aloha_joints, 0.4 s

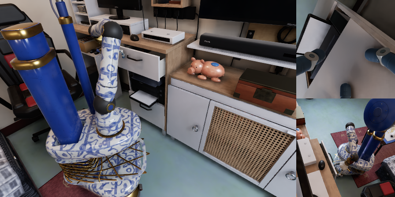R joints -42 22 73 99 -56 72 84, 106 501 748, 41 32 -85, 59 62 52, 66, tips 0 -42 147, 36 19 146, -35 20 147. Torso joints 148. Camera 258 -631 1200, 4 80 -60, 100 -8 -5
[-0.725, 0.387, 1.275, 1.731, -0.970, 1.264, 1.460, 0.47, 0.000, -0.042, 0.147, 0.036, 0.019, 0.146, -0.035, 0.020, 0.147, 0.148]

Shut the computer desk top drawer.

[-0.756, 0.461, 1.193, 1.681, -1.130, 1.208, 1.476, 0.49, 0.000, -0.042, 0.147, 0.037, 0.023, 0.146, -0.037, 0.025, 0.147, 0.148]
